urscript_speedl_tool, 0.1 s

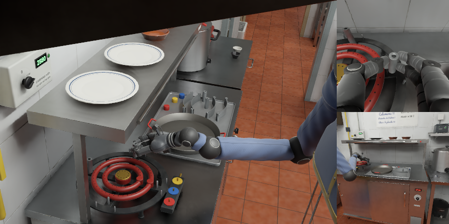R -83 954 1293, -78 50 37, 43 -1 90, 15, tips 0 -19 176, 15 18 178, -15 18 178. Base. Camera 1070, 3 51 86, 100 -5 0

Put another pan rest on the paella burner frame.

speedl(in_tool([-0.037, -0.003, 0.017, 0.00, 0.00, 0.00]), a=5)
rq_move(255)
set_thumb([0.000, 0.000, 0.000])
set_index([0.000, 0.000, 0.000])
set_middle([0.000, 0.000, 0.000])
set_base([0.000, 0.000, 0.00])
